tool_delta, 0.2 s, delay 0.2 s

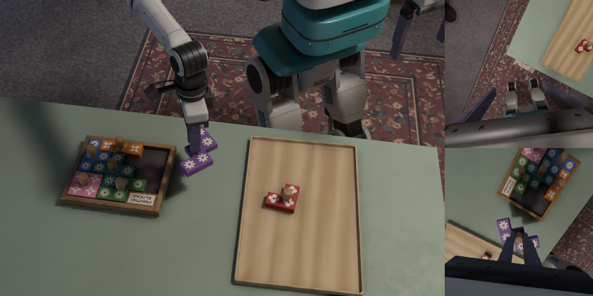R -65 964 804, 0 100 0, -23 0 97, 21. L 463 816 980, 0 100 0, -90 0 -44, 128. Base. Camera 1098, 0 77 63, 100 0 0

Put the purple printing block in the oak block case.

R570511497500500441479 L500500500 B500500500
